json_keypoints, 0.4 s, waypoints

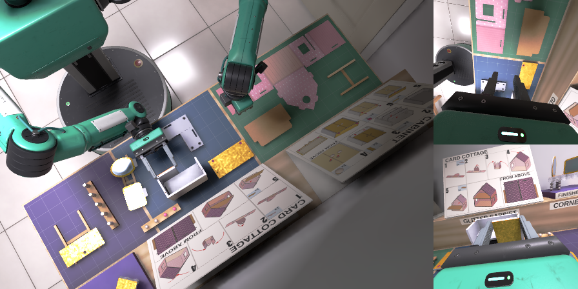R 603 77 156, 100 0 7, 0 -100 0, 60. L 551 366 198, 0 0 -100, 100 -3 0, 36. Base. Camera 821 137 1288, -17 10 -98, 53 85 0
{"right": {"points": [483.3, 77.8, 148.0, 603.1, 117.7, 156.4, 602.8, 37.2, 156.5]}, "left": {"points": [550.8, 365.6, 318.4, 578.7, 364.8, 198.4, 523.1, 366.2, 198.4]}, "base": [0.0, 0.0, 0.000]}

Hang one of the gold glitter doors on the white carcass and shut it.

{"right": {"points": [483.3, 77.8, 146.1, 603.1, 112.7, 154.4, 602.8, 42.2, 154.5]}, "left": {"points": [550.5, 366.0, 318.6, 578.4, 365.2, 198.6, 522.8, 366.7, 198.5]}, "base": [0.0, 0.2, 0.000]}
